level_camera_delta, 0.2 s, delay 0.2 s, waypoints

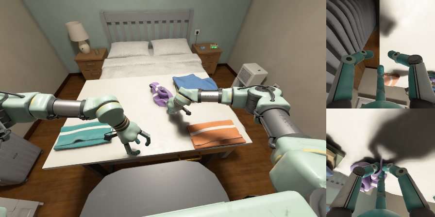R 48 581 523, -23 86 46, -90 0 -44, 0, tips 0 -8 148, 5 7 147, -6 5 148. L -100 517 239, 33 94 -9, -59 28 76, 39, tips 0 28 146, 24 -14 146, -24 -14 146. Base. Head -8 48. Camera 1432, 0 75 67, 100 0 0

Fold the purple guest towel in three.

R500480500500501500542t500532478i468478469m535478465 L500500500501500500499i500500500m500500500 B500501500 E500500
